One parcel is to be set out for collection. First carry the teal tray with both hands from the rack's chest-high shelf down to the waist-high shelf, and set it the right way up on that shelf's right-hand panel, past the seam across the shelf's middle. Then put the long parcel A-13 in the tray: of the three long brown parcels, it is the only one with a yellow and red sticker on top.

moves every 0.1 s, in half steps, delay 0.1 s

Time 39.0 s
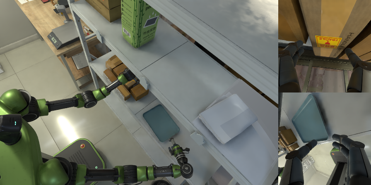C561 R577795311487582555519557420039t500471645i512528647m488528646e502773262 L513791455544585530437506577112t500565645i512437646m488436647e426767385

L493504504
L489504509
L486504512t500501500
L485504516
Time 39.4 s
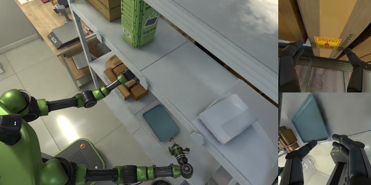C561 R577795311487582555519557420039t500471645i512528647m488528646e502773262 L512792456544585529437506577110t500563646i512437646m488436647e425767386

L488502511502500501500
L494500505505500504500t500502500
L499508498510500507500
L499522496512500510500t500502499
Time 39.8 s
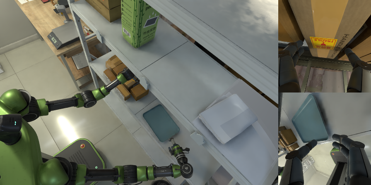C561 R577795311487582555519557420039t500471645i512528647m488528646e502773262 L511793457543585531437505577111t500564646i512437646m488436647e425768386

L499534496514500510500t500502499
L499540498514500510500
L499538498514500510500
L499532498514500510500
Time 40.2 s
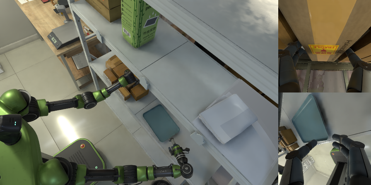C561 R577795311487582555519557420039t500471645i512528647m488528646e502773262 L511798457537585538436494577112t500566645i512437646m488436647e426769383

L499522498i500499500
L499514498
R498498501
Lt500498501i500499500
